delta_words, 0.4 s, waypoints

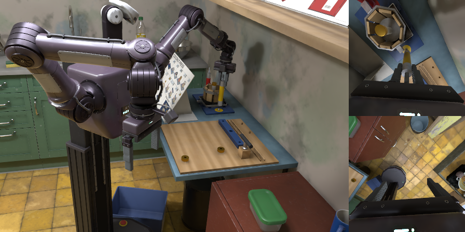R -62 498 735, 0 100 0, -50 0 -87, 110. L 300 659 1706, -4 100 -8, 89 0 -46, 25. Base. Camera 842, 2 46 89, 100 -5 0

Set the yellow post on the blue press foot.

R right 1 L down 6 away 5 ccw 3 close 11 B500500500
